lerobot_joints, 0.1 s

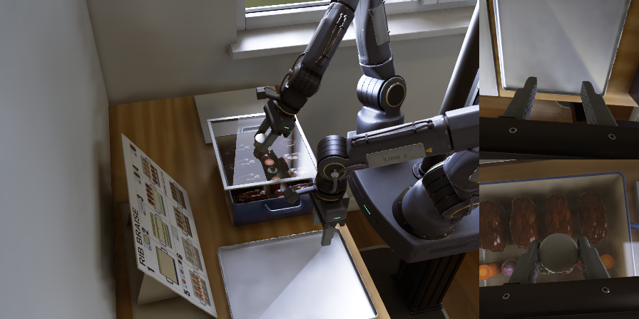R joints -16 15 6 125 -62 35 68, 437 -142 1011, 48 -4 -88, -1 -100 4, 43. L joints 7 10 16 108 -25 67 19, 392 228 1053, 0 0 -100, -1 -100 0, 53. Torso joints 537. Base. Camera 729 889 1946, -16 -71 -68, -98 22 0
{"right_j1.pos": -15.9, "right_j2.pos": 14.9, "right_j3.pos": 6.0, "right_j4.pos": 125.0, "right_j5.pos": -62.5, "right_j6.pos": 35.2, "right_j7.pos": 67.6, "right_grip.pos": 39, "left_j1.pos": 6.9, "left_j2.pos": 10.0, "left_j3.pos": 15.6, "left_j4.pos": 108.4, "left_j5.pos": -24.8, "left_j6.pos": 67.1, "left_j7.pos": 18.9, "left_grip.pos": 48, "t1.pos": 536.7, "forward.pos": 0.0, "left.pos": 0.0, "turn_left.pos": 0.0}

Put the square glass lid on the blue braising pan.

{"right_j1.pos": -19.5, "right_j2.pos": 15.9, "right_j3.pos": 7.3, "right_j4.pos": 126.0, "right_j5.pos": -63.6, "right_j6.pos": 36.9, "right_j7.pos": 73.0, "right_grip.pos": 27, "left_j1.pos": 6.9, "left_j2.pos": 10.0, "left_j3.pos": 15.6, "left_j4.pos": 108.5, "left_j5.pos": -24.7, "left_j6.pos": 67.0, "left_j7.pos": 18.9, "left_grip.pos": 48, "t1.pos": 537.0, "forward.pos": 0.3, "left.pos": 0.2, "turn_left.pos": 0.0}
